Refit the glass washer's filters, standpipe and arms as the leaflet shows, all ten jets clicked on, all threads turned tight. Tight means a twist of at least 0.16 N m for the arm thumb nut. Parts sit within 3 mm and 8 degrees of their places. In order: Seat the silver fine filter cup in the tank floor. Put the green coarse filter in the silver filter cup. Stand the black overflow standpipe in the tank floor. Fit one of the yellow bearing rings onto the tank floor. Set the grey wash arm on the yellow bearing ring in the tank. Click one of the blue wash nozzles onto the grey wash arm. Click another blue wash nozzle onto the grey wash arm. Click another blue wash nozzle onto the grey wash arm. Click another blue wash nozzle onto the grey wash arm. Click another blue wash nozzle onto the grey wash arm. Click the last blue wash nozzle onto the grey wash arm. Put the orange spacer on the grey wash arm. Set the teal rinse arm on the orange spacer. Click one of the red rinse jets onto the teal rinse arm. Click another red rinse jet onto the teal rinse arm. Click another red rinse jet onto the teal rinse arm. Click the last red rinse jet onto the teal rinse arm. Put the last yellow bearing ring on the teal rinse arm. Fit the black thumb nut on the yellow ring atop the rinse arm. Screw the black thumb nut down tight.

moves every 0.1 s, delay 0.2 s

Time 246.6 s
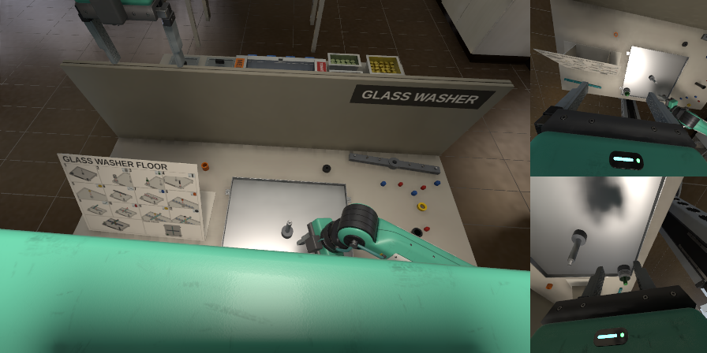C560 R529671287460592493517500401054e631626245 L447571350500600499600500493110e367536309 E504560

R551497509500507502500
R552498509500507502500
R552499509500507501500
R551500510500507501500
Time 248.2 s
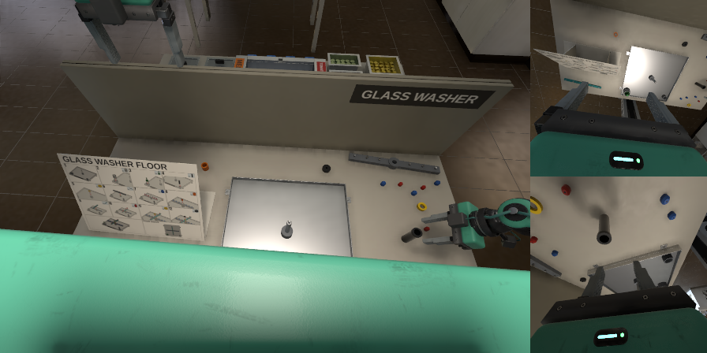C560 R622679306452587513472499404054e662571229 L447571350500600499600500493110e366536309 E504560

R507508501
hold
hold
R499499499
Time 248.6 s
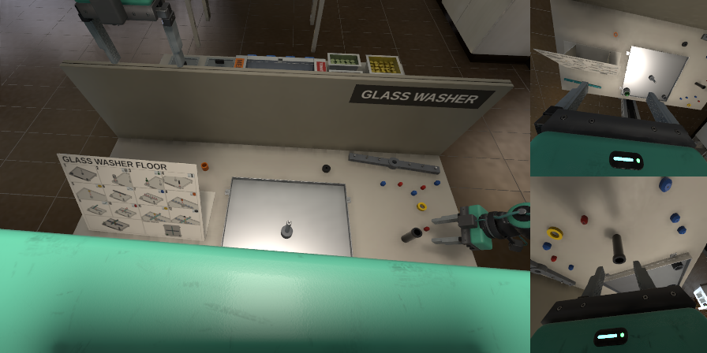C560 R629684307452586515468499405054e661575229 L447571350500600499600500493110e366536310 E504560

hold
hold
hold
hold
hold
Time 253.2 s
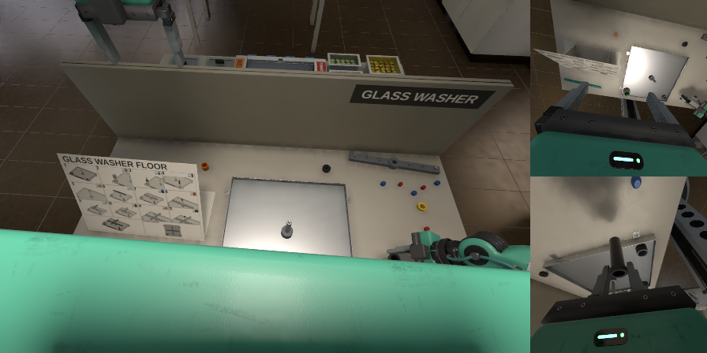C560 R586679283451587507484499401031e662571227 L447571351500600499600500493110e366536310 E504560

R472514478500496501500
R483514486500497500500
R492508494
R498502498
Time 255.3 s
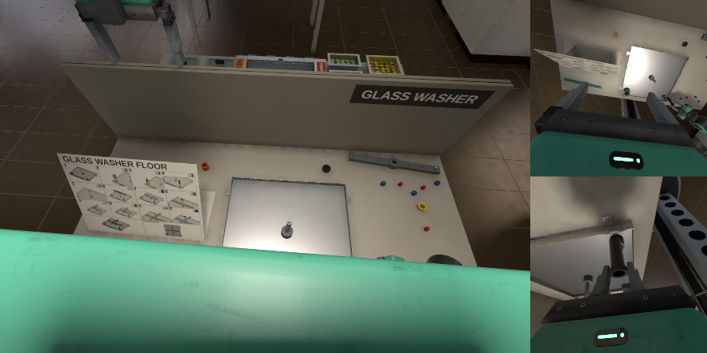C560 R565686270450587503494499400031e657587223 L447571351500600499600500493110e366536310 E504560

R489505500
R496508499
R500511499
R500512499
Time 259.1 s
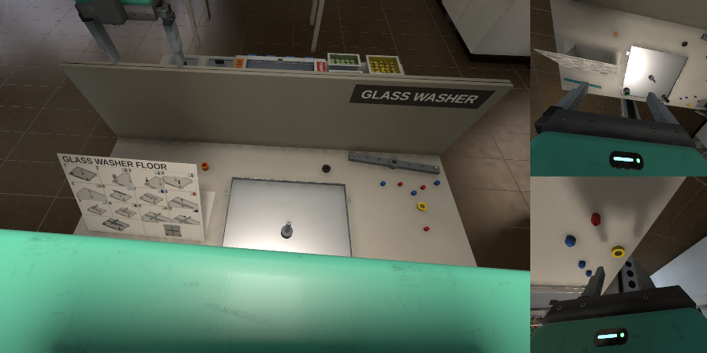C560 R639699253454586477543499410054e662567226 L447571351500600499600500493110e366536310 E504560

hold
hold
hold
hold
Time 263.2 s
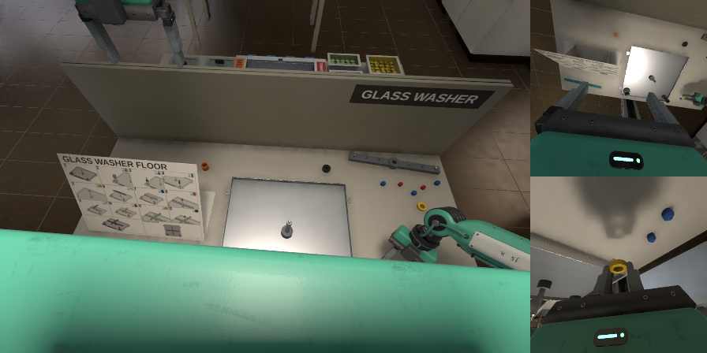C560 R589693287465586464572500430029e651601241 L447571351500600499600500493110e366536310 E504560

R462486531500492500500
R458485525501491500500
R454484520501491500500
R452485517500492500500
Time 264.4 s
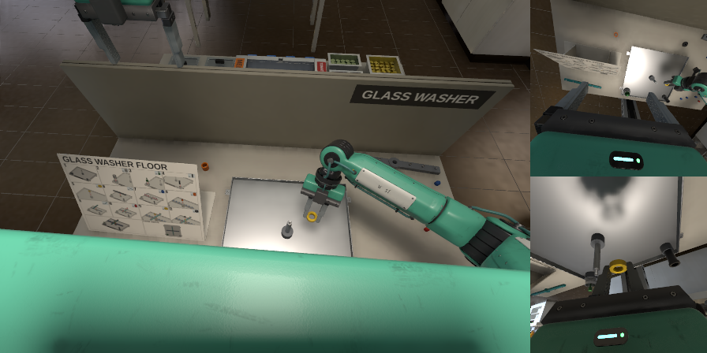C560 R533676315481586453592499462029e615624282 L447571350500600499600500493110e367536309 E504560

R488499502500498501500
hold
hold
hold
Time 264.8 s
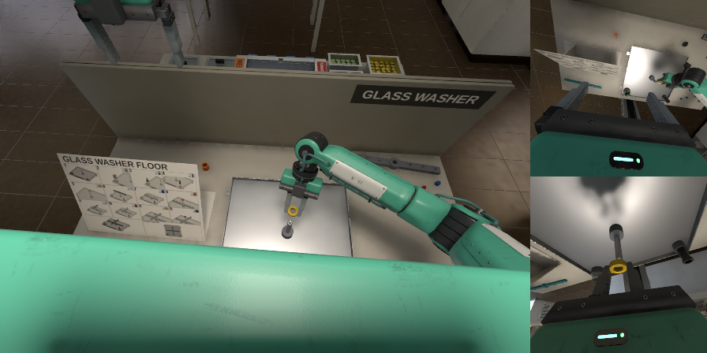C560 R521675318484586452595500468029e605626289 L447571350500600499600500493110e367536309 E504560

hold
hold
hold
R502500499
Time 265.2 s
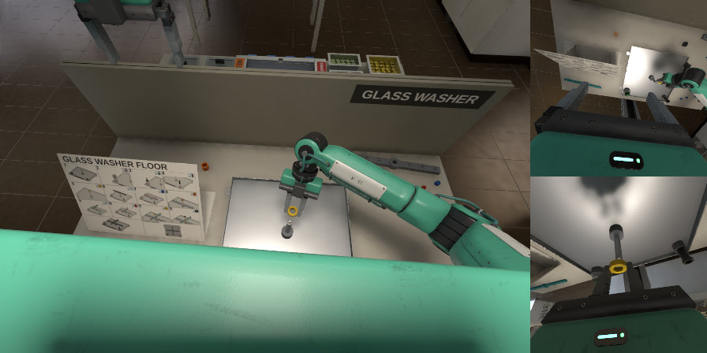C560 R521675318484587452595500468029e605626289 L447571350500600499600500493110e367536309 E504560

hold
hold
hold
hold
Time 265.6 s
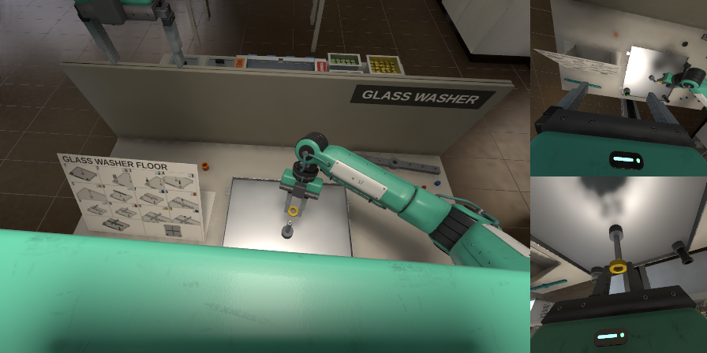C560 R521675318484586452595500468029e605626289 L447571350500600499600500493110e367536309 E504560

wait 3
R498501492
R496503486
R496504484
R496504486
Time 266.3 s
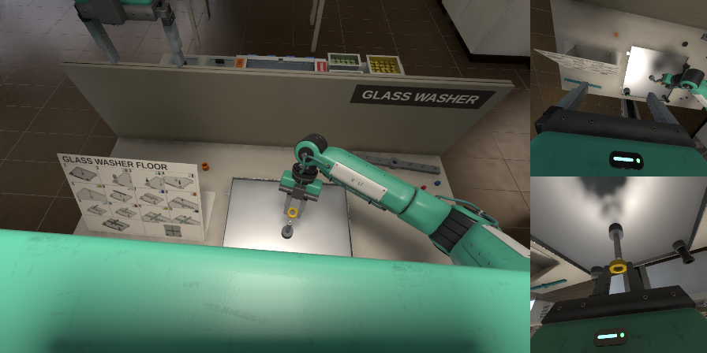C560 R520675316484586452595500468029e605626288 L447571350500600499600500493110e367536309 E504560

R498508491
R500513497
R500515500
R500517499
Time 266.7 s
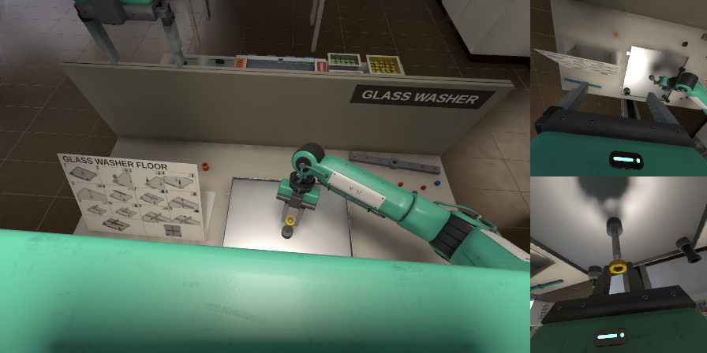C560 R519679312484586452595500468029e605628286 L447571350500600499600500493110e367536309 E504560

R501522499
R501528499
R501532499e490508494
R500533499
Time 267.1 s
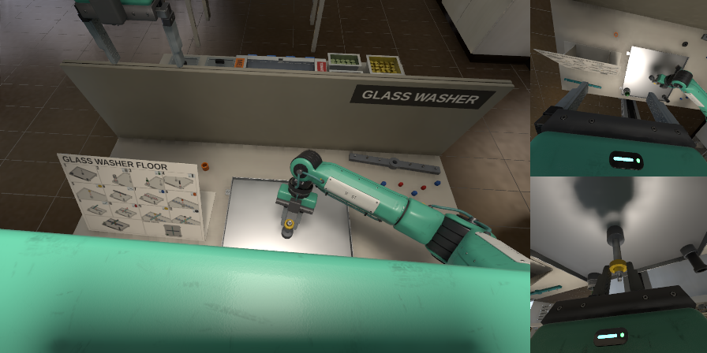C560 R519688312484586452595500468029e604630285 L447571350500600499600500493110e367536309 E504560

R500526499
R501518499
R501509499
hold
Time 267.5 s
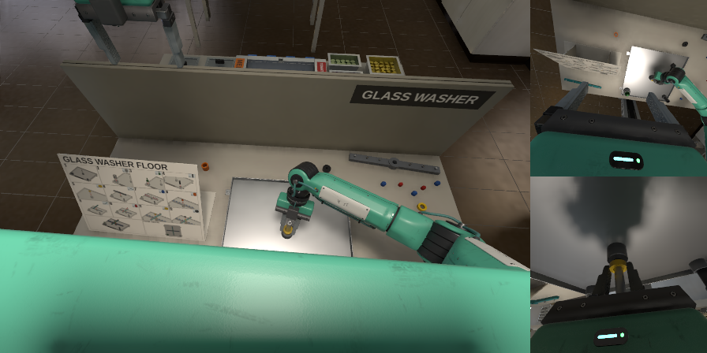C560 R519701312484586452595500468029e600633282 L447571350500600499600500493110e367536309 E504560

hold
R500500499500500500520
hold
hold
hold
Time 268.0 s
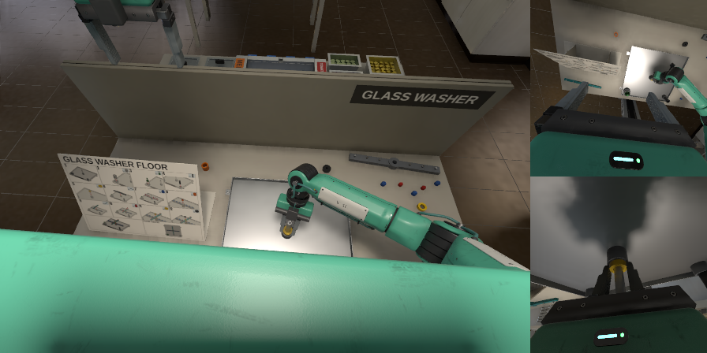C560 R519702312484586452595500468033e599633282 L447571350500600499600500493110e367536309 E504560

hold
hold
hold
R501490500
R501479500
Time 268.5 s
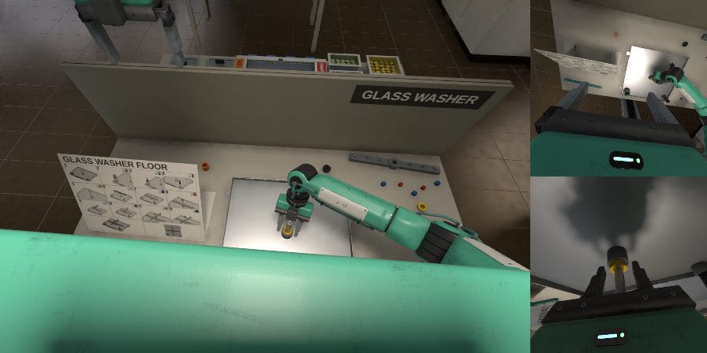C560 R519703312484586452595500468049e599633282 L447571350500600499600500493110e367536309 E504560

R501467499
R501459498
R501455499e507493506
R500454499
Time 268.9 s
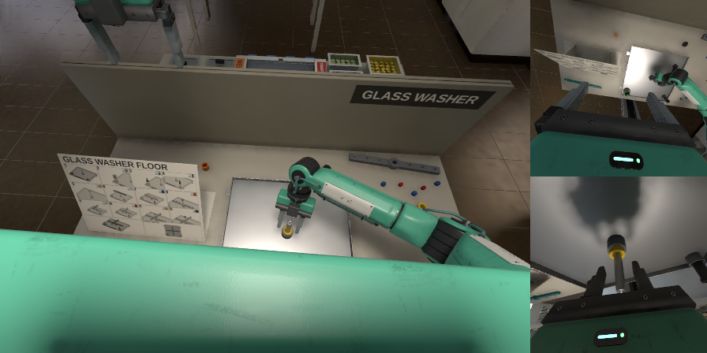C560 R519692312484587452595500468049e602631283 L447571350500600499600500493110e367536309 E504560

R500455498
R501458498e507485514
R501467499e508482517
R500478499e505487513
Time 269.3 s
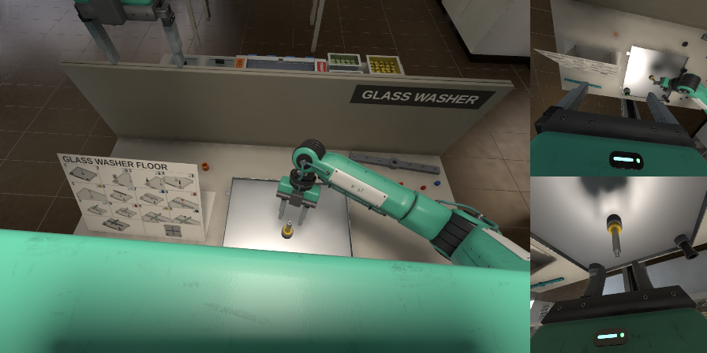C560 R519672312484587453595500468049e606627286 L447571350500600499600500493110e367536309 E504560

R501489499
R501496499
hold
hold
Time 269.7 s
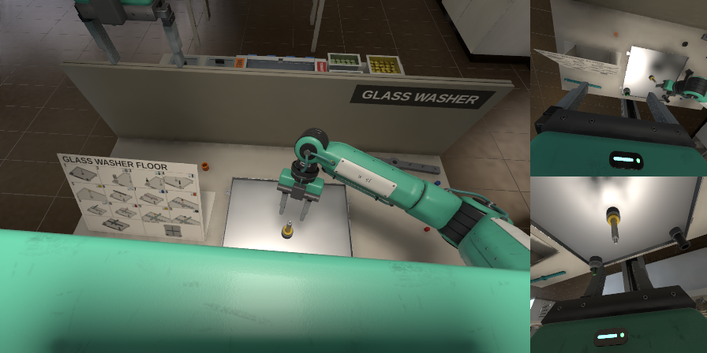C560 R519664312484586452595500468049e608622291 L447571350500600499600500493110e367536309 E504560

B501499500
B506492500
B515480501
B523470502
B526466502
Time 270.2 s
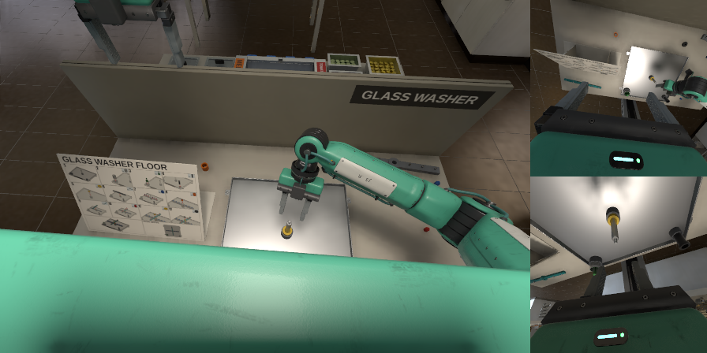C560 R520664312484587452595499468049e609622292 L447571350500600499600500493110e368536310 E504560

B523470501
B515480501
hold
hold
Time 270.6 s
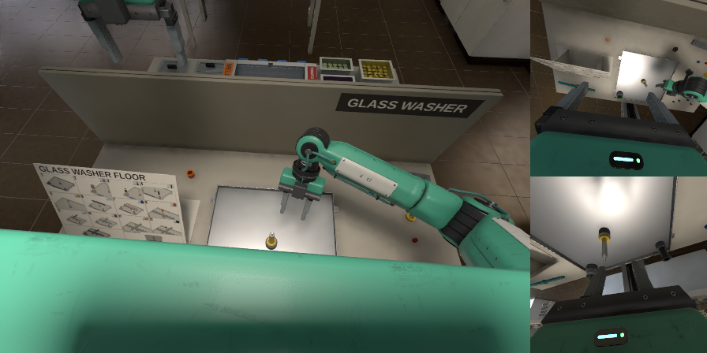C560 R519664312484586452595500468049e607622290 L447571350499600499600501493110e366536308 E504560

hold
hold
hold
hold
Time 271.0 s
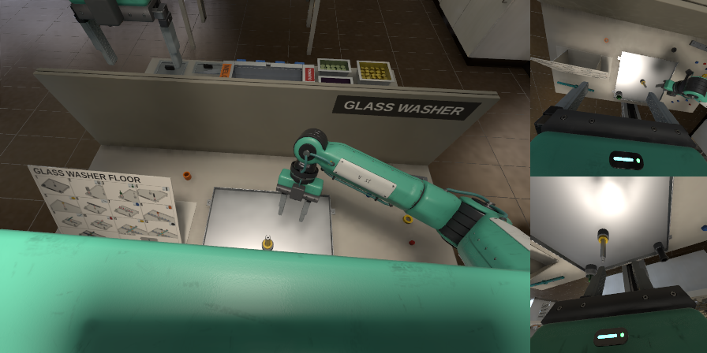C560 R519663312484587452595500468049e609622292 L446570350500600500600500493110e367536309 E504560

hold
hold
hold
hold
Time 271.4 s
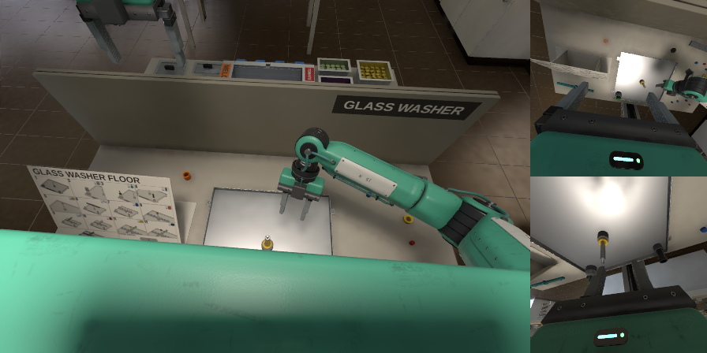C560 R519664312484586452595500468049e607622290 L447571350499600499600501493110e366536308 E504560

E498495
E492479
E485459
E482451
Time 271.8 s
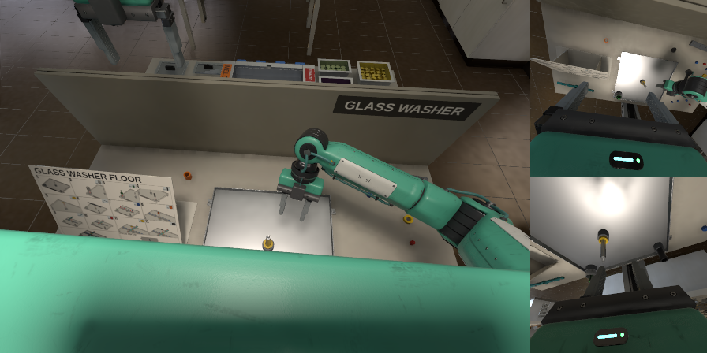C560 R519664312484586452595500468049e608622292 L447571350500600499600500493110e367536309 E504560

E486462
hold
hold
hold
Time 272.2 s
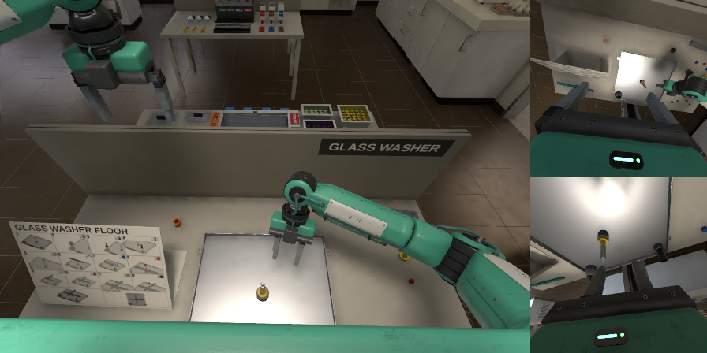C550 R514667310487586451597500474049e604625295 L439574344500600499600500499110e362539297 E501550

hold
hold
hold
R507498505500504500519
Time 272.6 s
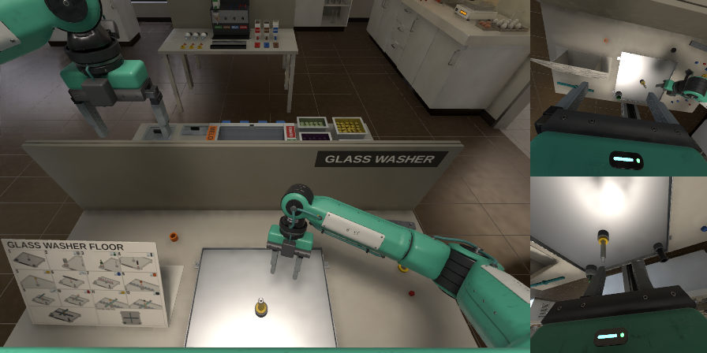C548 R513668310488586451597500475049e603626296 L438574343500600499600500501110e361540295 E500548

R515497511500509500500
R523497518500514500500
R529498523500517500500
R532499525500518500500
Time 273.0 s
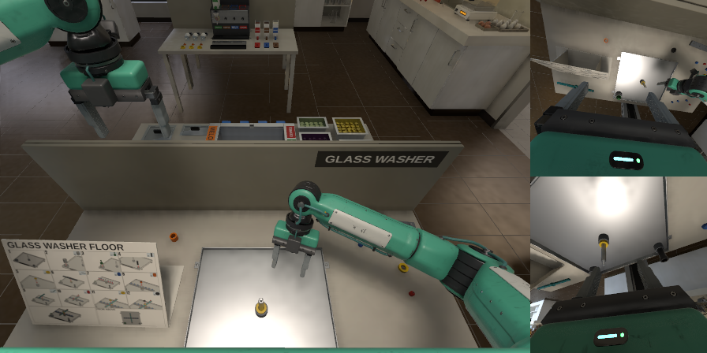C548 R517667314483586452594500467068e607625295 L438574343500600499600500501110e362540296 E500548

R533500524500519500500
R534500524500519500500
R535500524501519500500
R537501521501519500500
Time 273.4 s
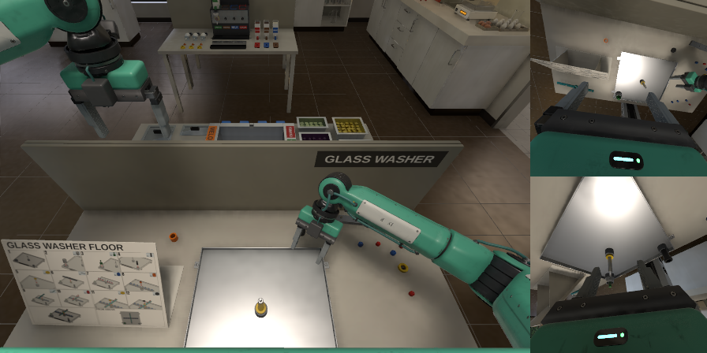C548 R531667325471586459581499441068e618621290 L438574343500600499600500501110e361540295 E500548

R539504518500519500500
R541508514500519500500
R541513510500519500500
R540516512500519500500e515497478
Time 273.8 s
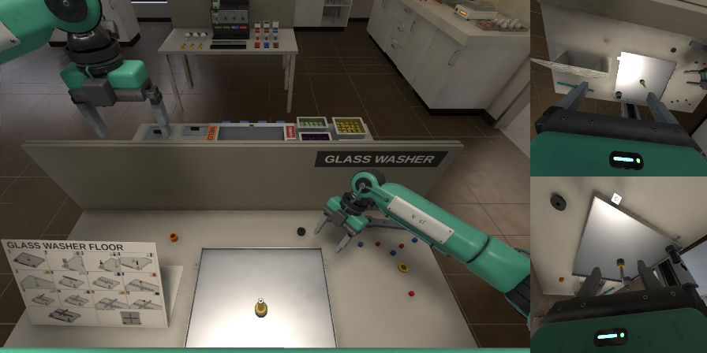C548 R547668335460586469560499420068e629617282 L438574343500600499600500501110e361540295 E500548

R538518516500519500500e510500482
R537519520501519500500
R536519524501519500500
R536519526500519499500
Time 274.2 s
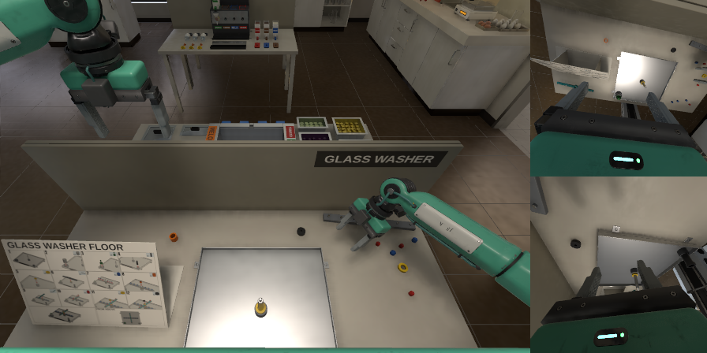C548 R565676342453586482535499406068e636615272 L438574343500600499600500501110e361540296 E500548

R536519528500519499500
R537519529501519500500
R537519529501518500500
R537520530500519499500
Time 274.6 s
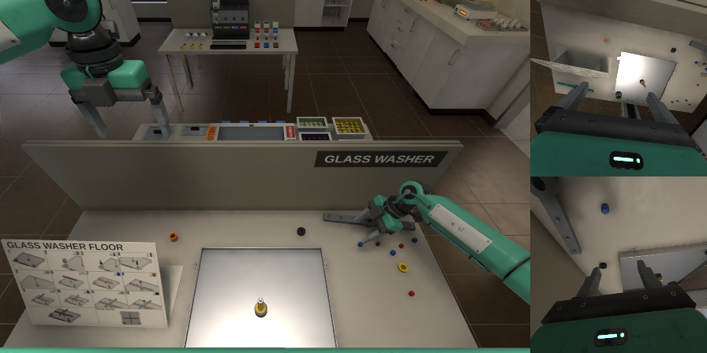C548 R581685354450586496506499400068e637615270 L438574343500600499600500501110e361540296 E500548

R537520532500519499500
R537520532501518500500
R535520530501518500500
R528517524501515499500
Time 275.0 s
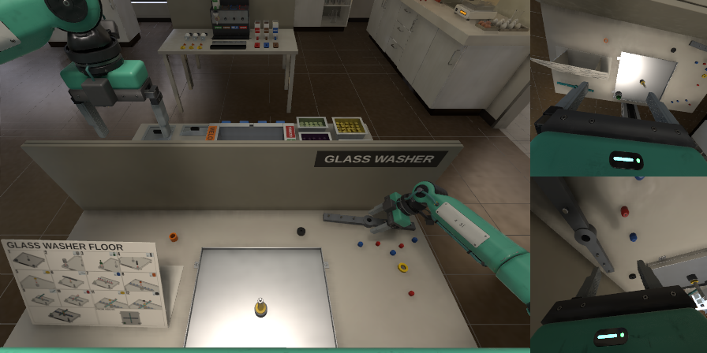C548 R598695368451587510478499403068e634617273 L438574343500600499600500501110e361540296 E500548

R518513516500510499500
R508506508
hold
hold
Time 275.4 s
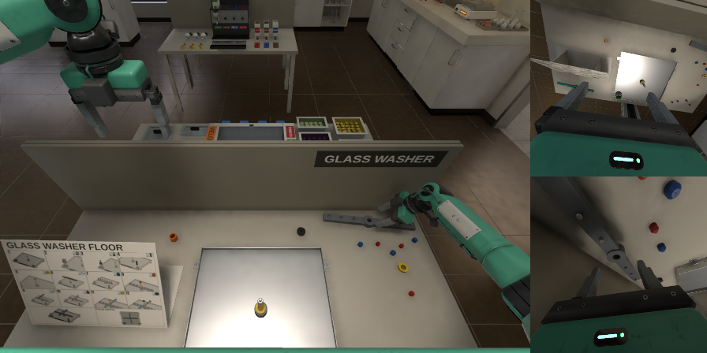C548 R609702377454586519459498409068e628619279 L438574343500600499600500501110e361540295 E500548

hold
hold
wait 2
R499498499
hold
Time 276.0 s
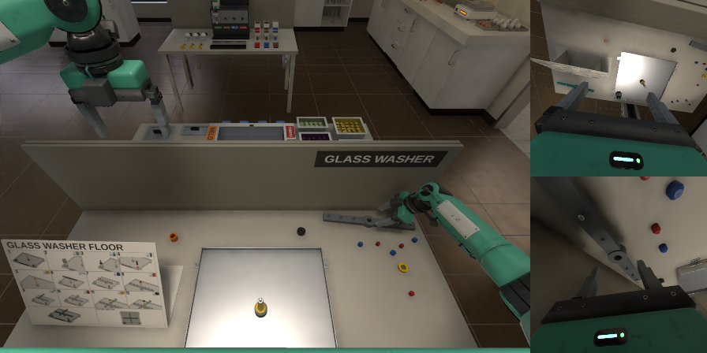C548 R609702378454587519459499409068e627619280 L438574343500600499600500501110e361540295 E500548

hold
hold
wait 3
R496507501501501500500
R492516503
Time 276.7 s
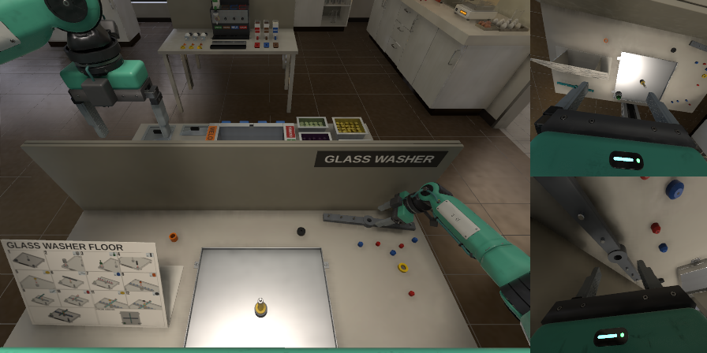C548 R609702378454587519459499409068e627619280 L438574343500600499600500501110e361540295 E500548

R489521504
R489521505
R489519504
R491515502
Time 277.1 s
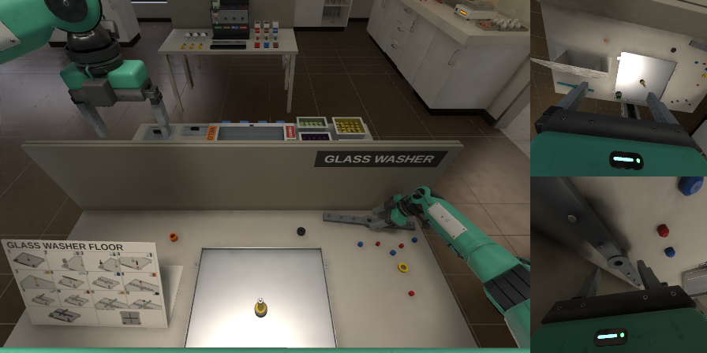C548 R605711380454586520459499409068e620623285 L438574343500600499600500501110e361540296 E500548

R495508501
hold
hold
R500498498500500499460
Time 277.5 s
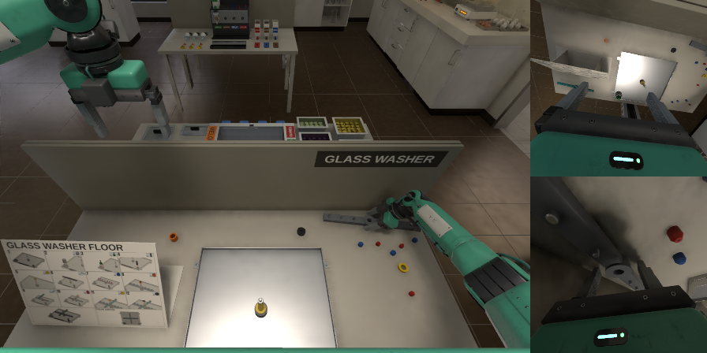C548 R602715381454586520459500409068e616624287 L438574343500600499600500501110e361540295 E500548

R500499498500500500460
R500499499500501500460
R499498499500501500460
R500498499500500500490
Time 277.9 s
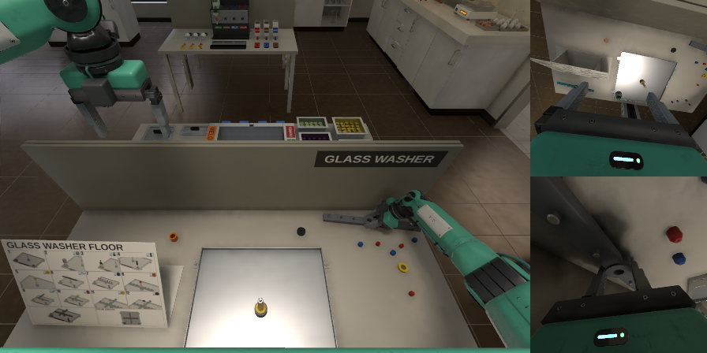C548 R603715381454587520459500409045e616624287 L438574343500600499600500501110e361540295 E500548

R500498499500500500490
R499498499500500500490
hold
hold
hold
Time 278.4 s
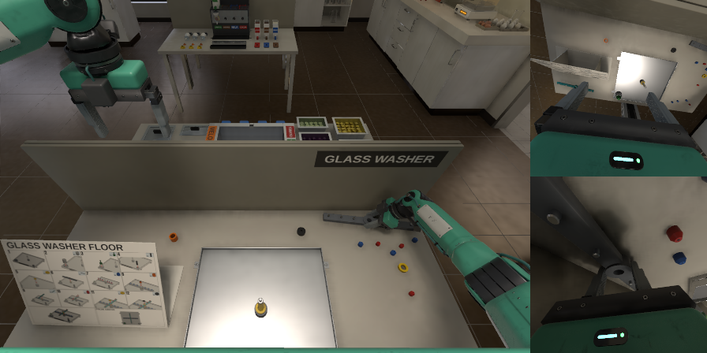C548 R602715381455587520458499409045e616624287 L438574343500600499600500501110e361540295 E500548

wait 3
R500498499
hold
hold
R500492498
R499486497
R491480491
R481475484500499500500
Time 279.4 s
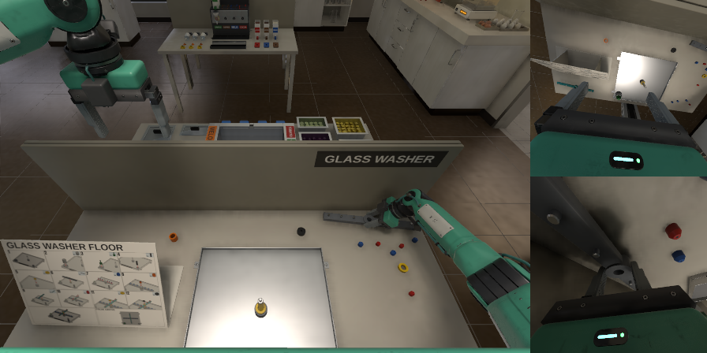C548 R602712380455587520458500409045e619623285 L438574342500600499600500501110e361540295 E500548

R472471477e521499474
R466469473500498501500
R462469471
R461470470
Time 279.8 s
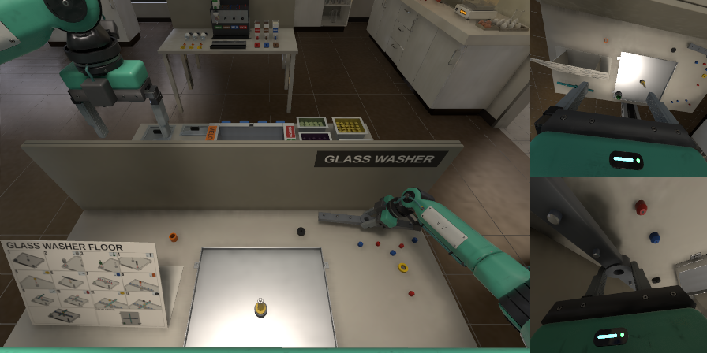C548 R593702373455587520459500409045e627622277 L438574342500600499600500501110e361540295 E500548

R460473470500498500500
R460475470
R459476470500498501500
R458478469
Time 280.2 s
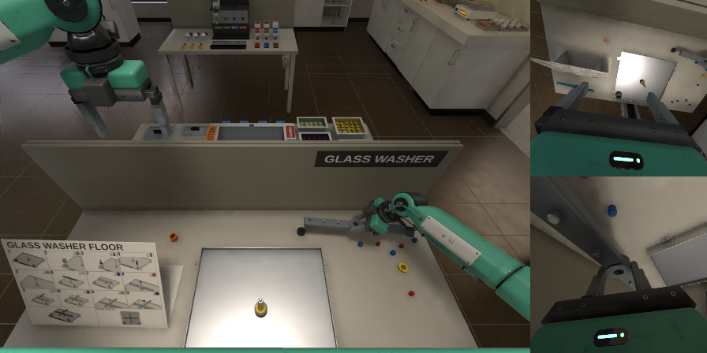C548 R576690361455587519461500408045e635619267 L438574343500600499600500501110e361540296 E500548

R458479469
R458481469499498500500
R457484469
R456485469500498501500
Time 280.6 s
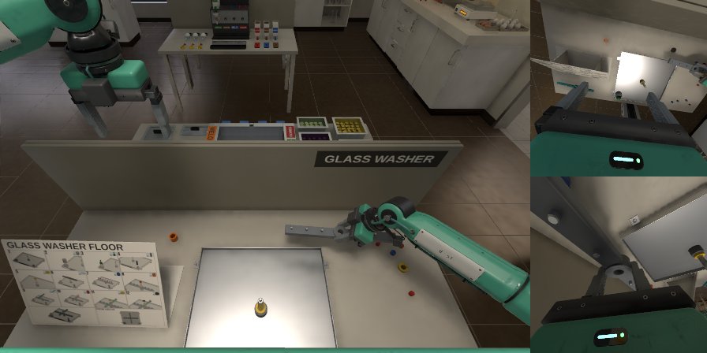C548 R558681347454587519462500407045e637618263 L438574343500600499600500501110e361540296 E500548

R456487468
R455489467500498500500
R456490467
R456491467
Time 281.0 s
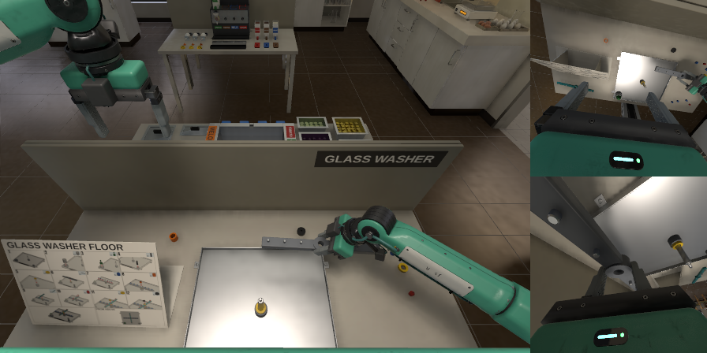C548 R539675334453587517465500406045e634622262 L438574343500600499600500501110e361540296 E500548

R456493466500498501500e475523498
R456495465
R457496465500498501500
R458499465500498500500
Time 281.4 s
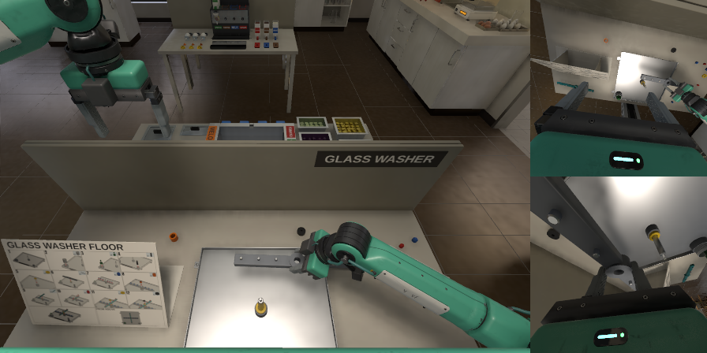C548 R517672317453587516467500406045e622634261 L438574343500600499600500501110e361540296 E500548

R461503466
R464507469500499500500
R475512477500498501500
R486514486
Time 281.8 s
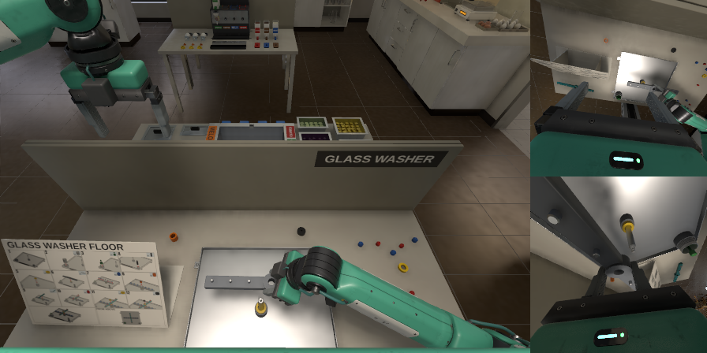C548 R501672305453587515468500405045e612641260 L438574343500600499600500501110e361540296 E500548

R495509493
hold
hold
hold
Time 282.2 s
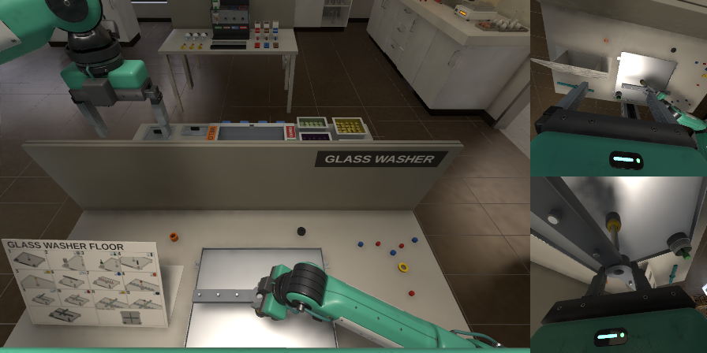C548 R495677299452586515470500405045e606645256 L438574343500600499600500501110e362540296 E500548

hold
hold
hold
R502500499
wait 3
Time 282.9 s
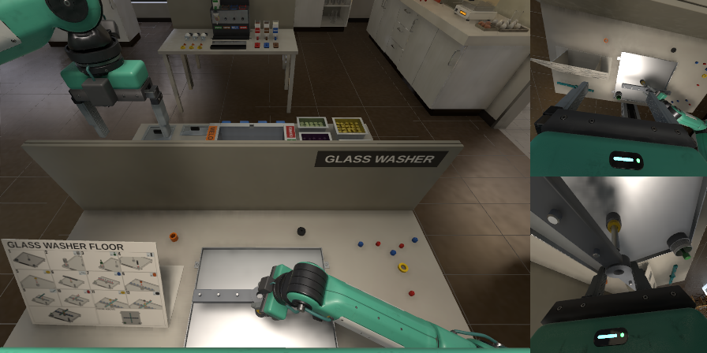C548 R496677300452586515470500405045e607645256 L438574343500600499600500500110e362540296 E500548

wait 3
R501506500
R501513500
R502515499
R502516499
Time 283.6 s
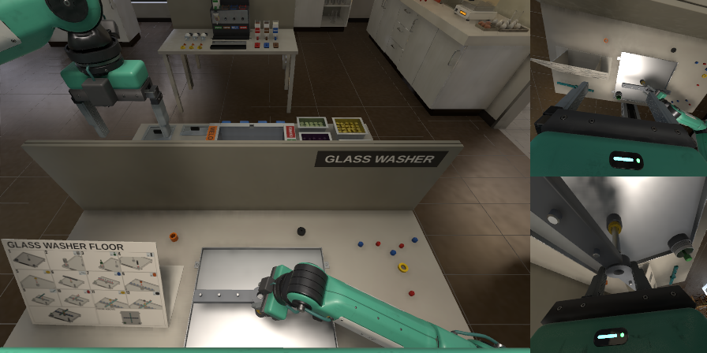C548 R496680300452587515470499405045e607645256 L438574343500600499600500501110e362540296 E500548

R501519499
R501523499
R500530500
R501532500
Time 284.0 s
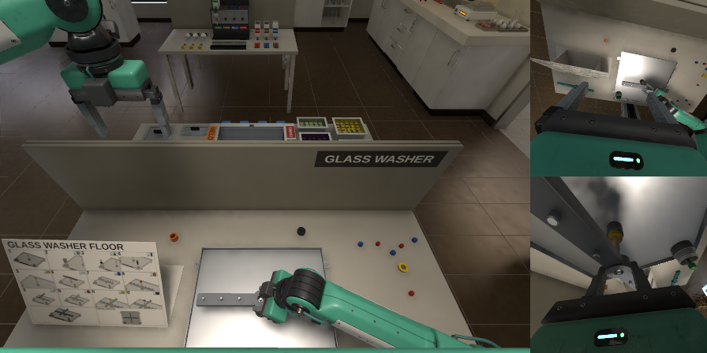C548 R496688300452586515470499405045e607645254 L438574343500600499600500501110e361540296 E500548

R501527500
R501519500
R501509500
hold
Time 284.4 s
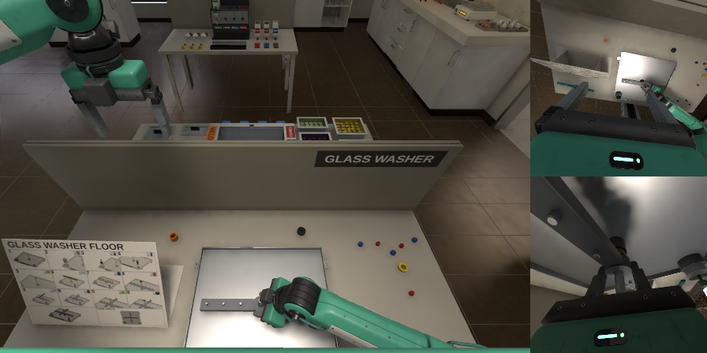C548 R496701300452586514470499405045e606647252 L438574343500600499600500501110e362540296 E500548

hold
R501500500500500499517
hold
R500499500
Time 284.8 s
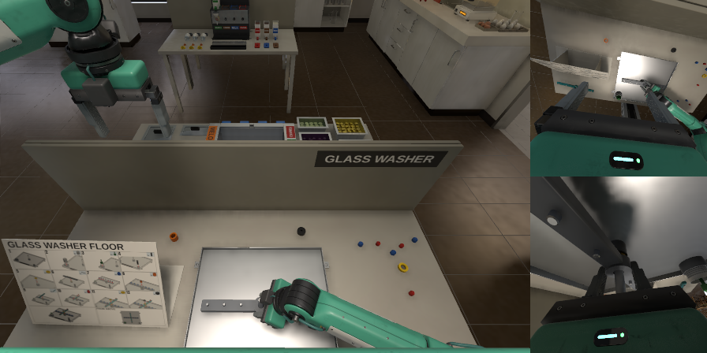C548 R496702300452586515470500405046e606647251 L438574343500600499600500500110e362540296 E500548

hold
hold
hold
hold
